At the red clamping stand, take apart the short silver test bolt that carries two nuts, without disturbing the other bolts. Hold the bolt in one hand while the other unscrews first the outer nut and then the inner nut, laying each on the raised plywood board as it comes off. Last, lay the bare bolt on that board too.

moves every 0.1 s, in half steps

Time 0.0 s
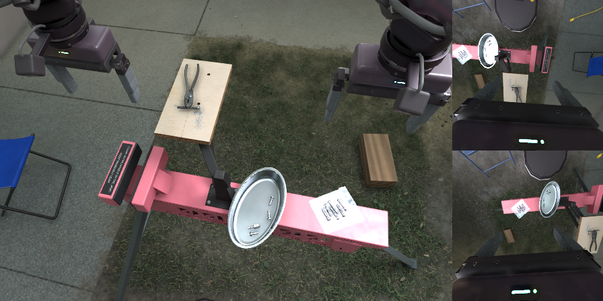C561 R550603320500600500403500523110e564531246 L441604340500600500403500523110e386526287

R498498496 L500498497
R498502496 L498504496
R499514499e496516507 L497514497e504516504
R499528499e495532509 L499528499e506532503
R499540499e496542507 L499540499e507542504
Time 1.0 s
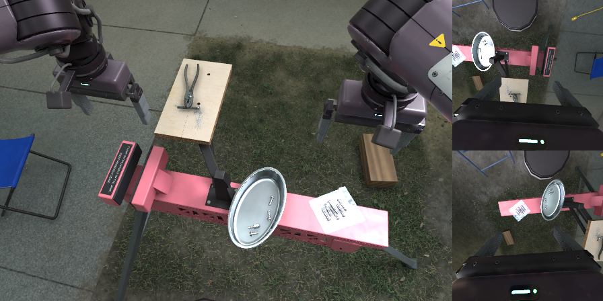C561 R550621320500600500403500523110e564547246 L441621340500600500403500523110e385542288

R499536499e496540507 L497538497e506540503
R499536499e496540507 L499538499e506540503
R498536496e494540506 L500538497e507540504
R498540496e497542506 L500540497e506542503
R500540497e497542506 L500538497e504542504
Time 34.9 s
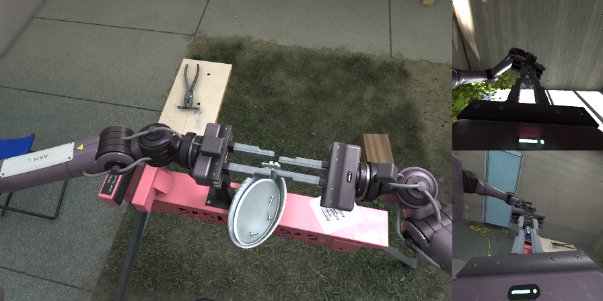C561 R516626313403500523522476595013e587589225 L514626314597500477523484596025e372625307

R498498496390500526500 L499498499611500473500e503474506
R500500497390500526500 L499498499611500473500
R499498499390500526500 L499498499611498473500
R497498497390500526500 L497500497611498473500e504472504
R497498497390502526500e505520491 L496500499610500474500
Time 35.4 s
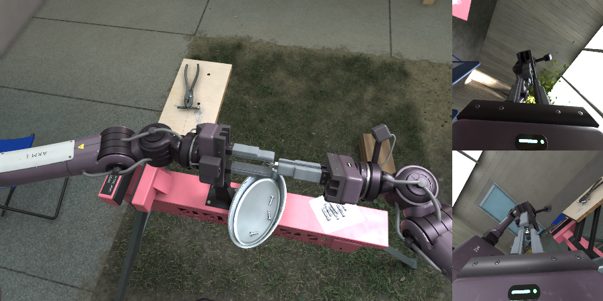C561 R516626313403500523515575565013e590597219 L514626314597500477507405530025e372618308

R497496497390502526500 L497498497610500474500
R496498496390500526500 L497498497611500473500
R497500497390500526500 L497498497610500472500
R497498497390500526500 L497498500608500473500e509478505
R498498496389500527500e503516497 L497500500611500473500
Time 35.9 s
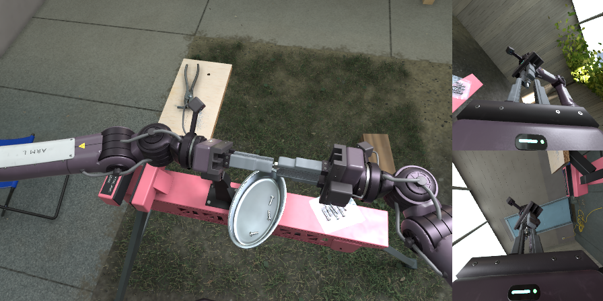C561 R516626313403500523492594466013e591602217 L514626314597500477484428433025e373611308

R498498496389500527500 L497500497611500473500e507472501
R497498497390500526500 L498500496610500474500
R497496497390500526500 L498496496611500473500
R497498497390500526500 L496498499611500473500e510472501
R497500497390500526500e500492511 L496498499611500473500
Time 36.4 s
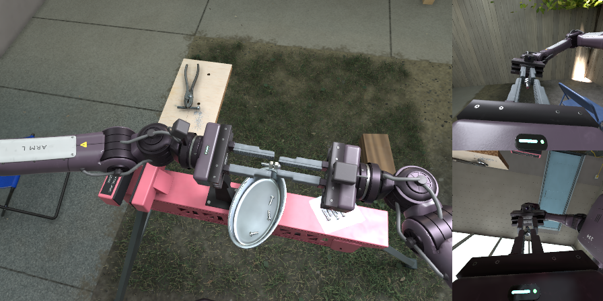C561 R516626313403500523477523405013e591606215 L514626314597500477477517404025e375604308

R497498497389500527500 L497498497611500473500
R499496499390500526500e500496508 L497500497608500473500
R497498497409500521500 L499498499590500478475
R497500497442500514500 L499498499558500486500
R498500496472500506500 L497500497528500494500
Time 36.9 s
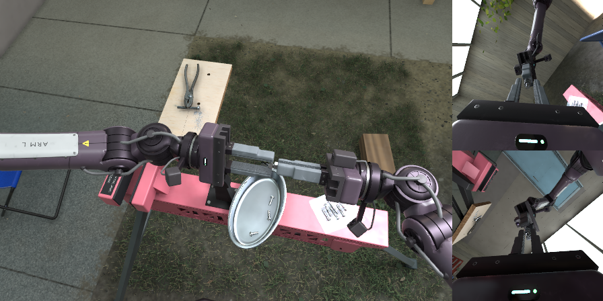C561 R516626313403500523483430431013e591605215 L514626314597500476491592463025e378598309

hold
R497496497499500501500 L497498497501500499500
hold
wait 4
R496498496
R494498497
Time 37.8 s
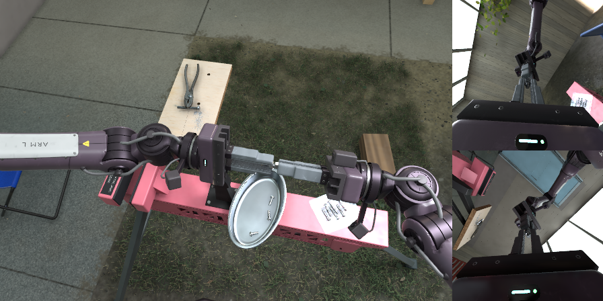C561 R516626313403500523484427434013e591606215 L514626314597500477492594467012e378598309

hold
R494498497
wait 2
R496498496548500487500 L500498497454500511500e503508503
R496498496596500478500 L503498497404500522500
R494498497611500473500 L501498496389500527500
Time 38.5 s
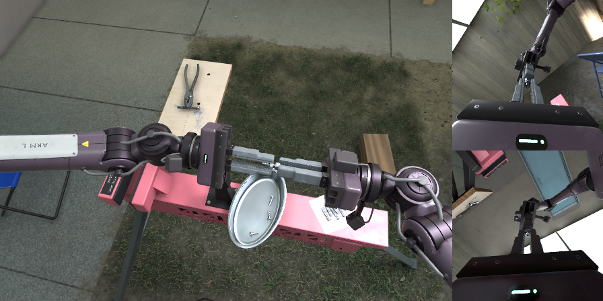C561 R517626313403499523478466409013e591605215 L514626314597500477483568429012e377600309

R491498497614500473500e496472518 L500498497386500527500e496530502
R491498497614500473500 L500498497386500527500
R493498496612500472500 L500498497388500526500
R493498496612500472500 L501498496388500526500e500526503
R493498496615500471500 L501498496386500527500
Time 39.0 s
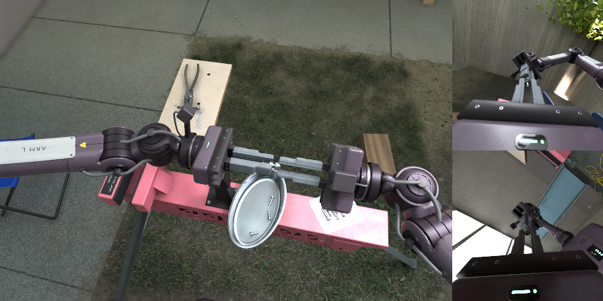C561 R517626313403500523483569429013e590599218 L514626314597500477478465409012e374607308

R493498496615500471500 L501498496386500527500
R493498496614500473500e489466529 L500498497386500527500
R491498497614500473500 L500498497386500527500
R493498499612500472500 L500498497386500527500e499526501
R493498496612500472500 L500498497386500527500
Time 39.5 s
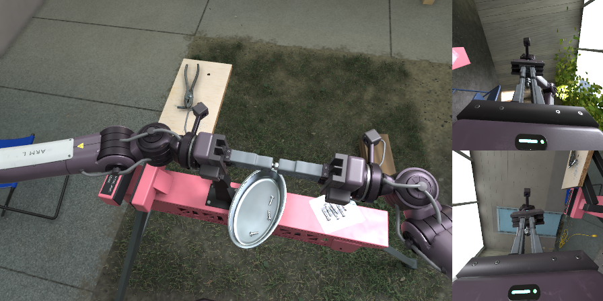C561 R517626313403500523507596528013e588591223 L514626314597500477498401490012e372615308

R493498496614500473500 L501498496386500527500e500526500
R494498497614498473500 L500498497388500526500
R493498499614500473500 L501498499388500526500
R493500499614500473500e481474534 L501500499385500526500e506526500
R493498496614500473500 L501498496385500526500
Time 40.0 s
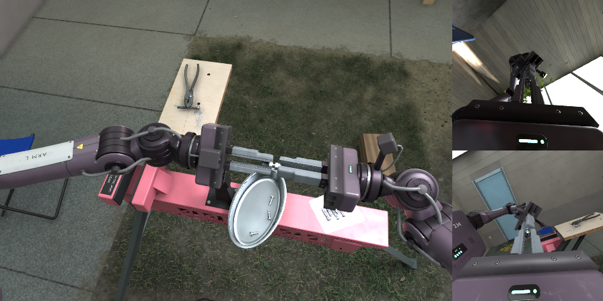C561 R517626313403500523523517596013e584583230 L514626314597500477519446582012e372622307

R493498496614500473500 L500498497386500527500
R493498496614500473500e489492520 L500498497388500526500e507526498
R494500497612500472500e493496516 L500498497388500526500
R494498497614500473500e497502509 L501498499386500527500
R494498497614500473500e500504506 L500498497386500527500
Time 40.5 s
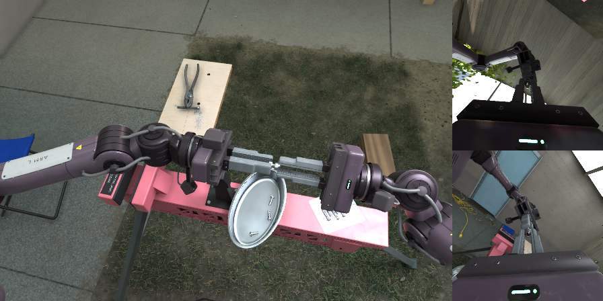C561 R517626313403500523514419557013e581580233 L514626314597500477520551584012e372629306

R494498497614500473500e499502507 L499498499385500526500
R493498499614500473500 L497498497385500526500
R493500499607500475500e497500509 L496500499395500524513
R494498497566500483500 L499498499434500514500
R497498497522500494500 L500498497
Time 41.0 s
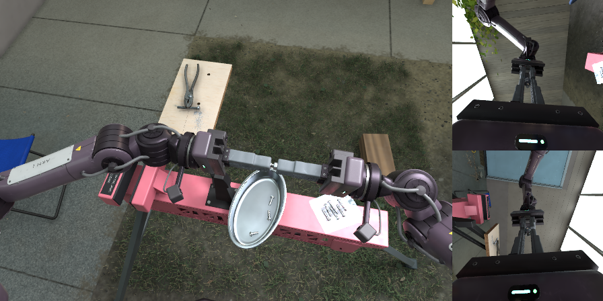C561 R516626313403500523495403478013e581580234 L513626314597500477504598517012e373635305

L500498497497500500500
hold
hold
R497498497493500502500 L496498499508500497500
R497498497454500511500 L496498499548500487500
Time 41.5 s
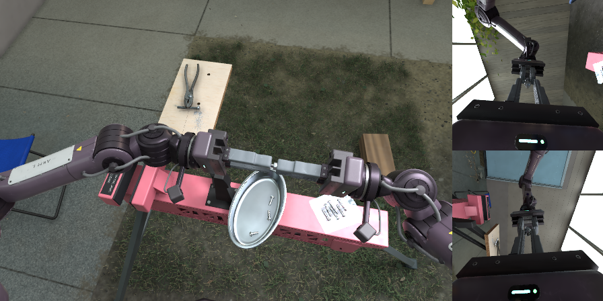C561 R516626313403500523496401485013e581580234 L513626314597500477506597524025e373636305

R497498497411500521500 L497498497589500479500e497476506
R498498496393500525500 L499498499607500475500
R498498496390500526500 L499498499611500473500
R499498499390500526500 L499500499611498473500e497474506
R499498499390500526500 L497498497611498473500
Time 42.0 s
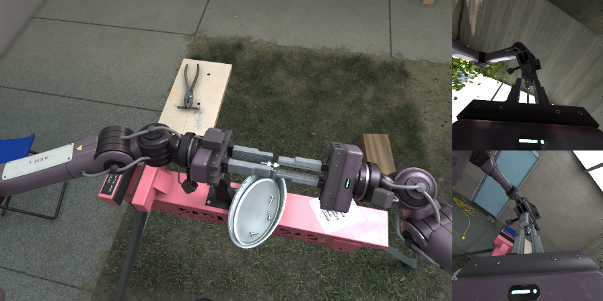C561 R516626313403500523518437576013e585586228 L514626314597500477522527594025e372629306

R497498497390500526500 L496498499611500473500
R497498497390502526500 L497500497610500474500e499476504
R497498497390500526500 L499500499610498474500
R498498496390500526500 L499498499611500473500e503474506
R498500496390500526500 L497498497611500473500
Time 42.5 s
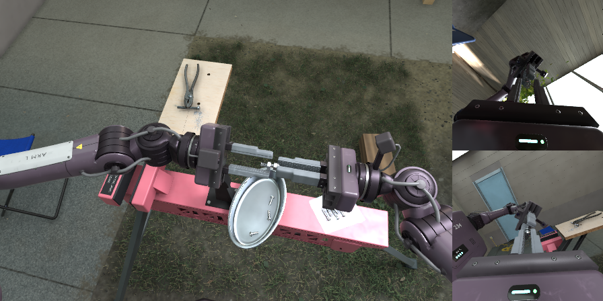C561 R516626313403500523521540589013e589594221 L514626314597500476516427567025e372622307

R497498497390500526500 L497498497611500473500
R497498497388500526500 L497498497611500473500e502472504
R497498497389500524500 L499498499610500474500
R497498497390500526500 L499498499610498474500
R497498497390502526500 L496500499610500472500e506476506
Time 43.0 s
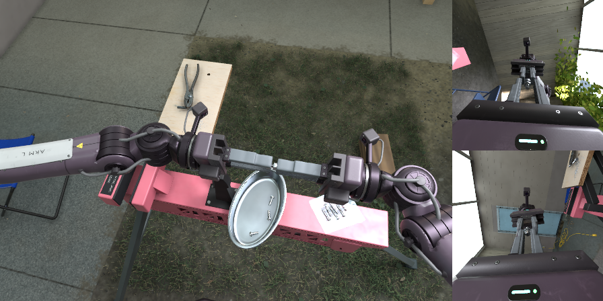C561 R516626313403500523502600507013e591601217 L514626314597500477493405468025e372615308

R497498497390502526500 L496500499611500473500
R498498496390500526500 L497498497611500473500
R498498496390500526500 L497498497611500473500e510476504
R499498499390500526500 L499498499611500473500
R499498499389500527500e499498507 L499498499608500473500
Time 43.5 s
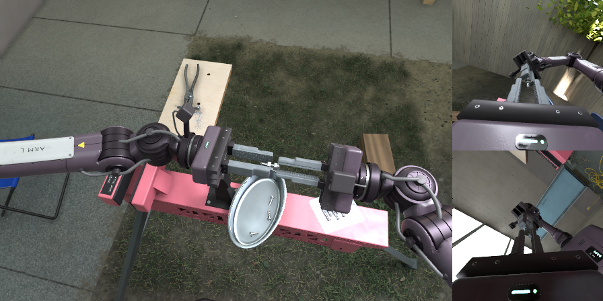C561 R516626313403500523480553418013e591605215 L514626314597500477477485404025e374608308

R497498497389500527500 L497498497608500473500
R497498497390500526500e499496507 L496498499611500473500e511472503
R497498497390500526500 L497500497611500473500
R497498497390500526500e500496508 L497498497611500473500
R497498497396500525500 L497498497604500475475
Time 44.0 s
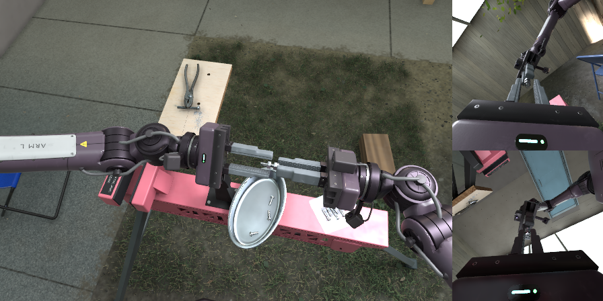C561 R516626313403500523480450416013e591605215 L514626314597500476486580442025e376601308

R497498497425500518500 L497498497575500482500
R497500497458500510500 L497500497542500490500
R497498497482500505500 L497500497518500495500
hold
hold
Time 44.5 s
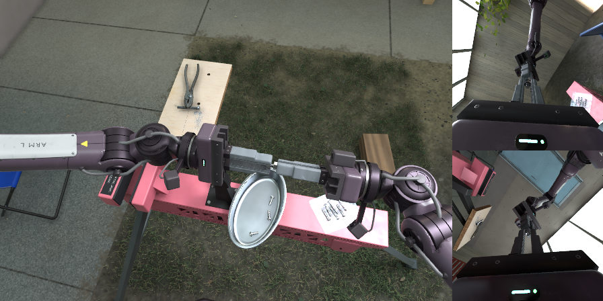C561 R516626313403500523484427434013e591606215 L514626314597500477492594467012e377598308

hold
hold
R497498497549500489500 L500498497451500511500e503508503
R497498497596500478500 L501498499404500522500
R496498496611500473500 L500498497389500527500
R493496496614500473500 L500498497388500526500
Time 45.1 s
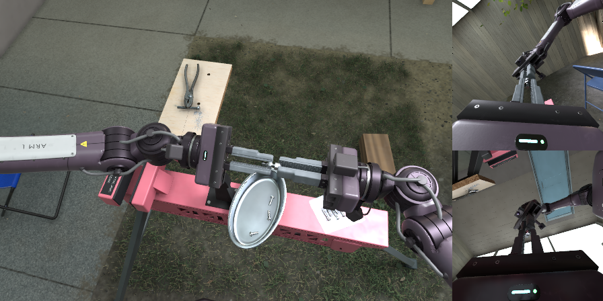C561 R517626313403500523477487403013e591604215 L514626314597500477480550416012e376602308

R493498496614500473500 L497498497386500527500e497526503
R494498497614500473500 L499500499386500527500
R494498497614500473500e493470521 L500498497388500526500
R494498497614500473500 L500500497386500527500
R493496496614500473500 L498498496388500528500
